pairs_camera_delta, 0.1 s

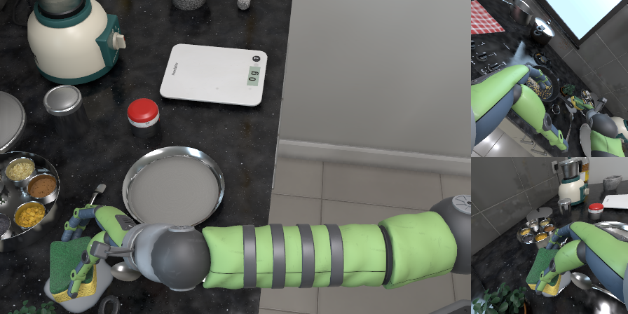R -253 164 840, -67 56 49, -21 -78 59, 78, tips 15 -7 143, 23 85 144, 6 87 144. L -9 293 551, -34 -42 84, 83 -55 6, 118, tips 15 27 141, 23 -110 144, 6 -110 144. Camera 851, 0 -60 -80

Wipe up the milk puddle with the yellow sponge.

R: position x=+0 y=-1 z=+1 grip=-3 thumb thumb_x=+0 thumb_y=+2 thumb_z=+0 index index_x=+0 index_y=-2 index_z=+0 middle middle_x=+0 middle_y=-2 middle_z=-1 | L: position x=+0 y=+0 z=+0 rotation rx=+0.0 ry=-0.1 rz=+0.0
